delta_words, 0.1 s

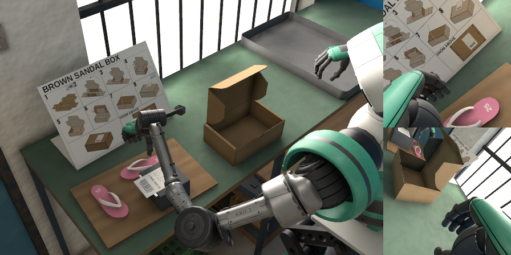R 494 876 1200, -26 97 -1, -97 -26 -3, 35, tips 15 22 124, 21 72 125, 4 72 126, -13 72 122, -27 75 109. L -148 933 905, -1 100 -2, 54 -1 -84, 60, tips 15 -9 125, 21 -84 125, 4 -84 125, -12 -85 122, -28 -87 109. Base. Camera 1867, 0 69 73, 100 -1 0

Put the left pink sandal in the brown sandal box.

R right 0t500499500m500500500r500500500l500500500 L down 6 tipaway 0t500500500i500500500m500500500r500500500l500500500 B500500500
